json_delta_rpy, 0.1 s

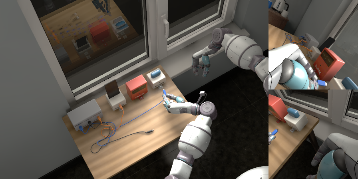R 875 -348 69, -59 36 -72, 80 37 -46, 15, tips 22 34 153, 23 83 155, 8 54 93. L 862 -112 58, 91 3 -41, -1 -99 -10, 0, tips 20 -47 153, 25 -67 156, 9 -56 78. Base. Camera 81 417 1946, 43 -19 -88, -51 -86 -7

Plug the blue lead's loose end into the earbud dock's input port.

{"right": {"position": {"x": -1.6, "y": -20.7, "z": -4.5}, "rotation": {"roll": 0.8, "pitch": -0.3, "yaw": -1.6}}, "left": {"position": {"x": 3.8, "y": -3.7, "z": -1.5}, "rotation": {"roll": -3.4, "pitch": 1.1, "yaw": 1.6}}}
